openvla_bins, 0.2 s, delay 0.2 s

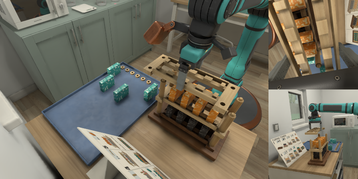R 177 -40 523, 0 71 70, -66 53 -53, 102. Camera 1436, -1 -71 -70

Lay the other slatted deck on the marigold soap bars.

133 134 135 128 128 128 214
